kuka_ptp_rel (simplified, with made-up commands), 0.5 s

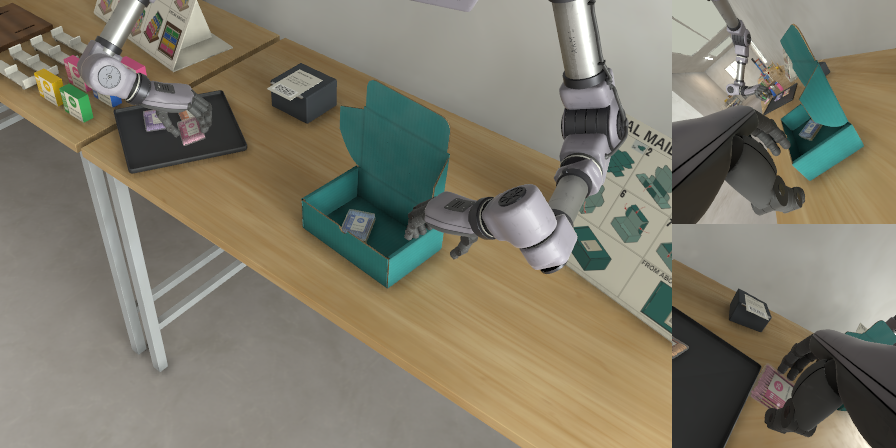R joints -34 59 76 -88 96 24, 95 -457 930, -17 17 -97, -66 71 24, 47, tips 15 17 124, 23 78 125, 5 78 126, -13 77 121, -34 74 109. L joints -8 21 99 -109 105 79, 265 165 987, -10 -24 -97, 35 90 -26, 52, tips 15 -13 124, 23 -80 126, 5 -80 125, -14 -81 122, -35 -81 109. Torso joints 626. Base. Camera 1239 416 1915, -67 -31 -67, -42 91 0

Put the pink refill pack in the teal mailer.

R: PTP_REL {A1 -5.68, A2 -6.44, A3 17.28, A4 1.18, A5 -9.74, A6 20.08}
R: GRIP(31.5)
